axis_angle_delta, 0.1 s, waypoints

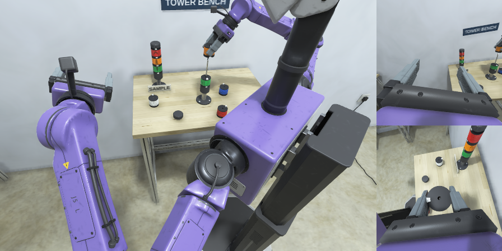R 459 -214 1138, 34 50 -80, 82 -57 0, 50. L 424 329 1259, 83 -55 -7, -54 -77 -34, 94. Base. Camera -63 479 1541, 46 -52 -72, -72 -69 3

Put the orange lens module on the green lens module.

right position: 0.1 0.1 -1.5; rotation: -0.18 0.05 -0.98 0.7; gripper: 3.4
left position: 0.0 0.0 0.0
base: 0.0 0.0 0.0
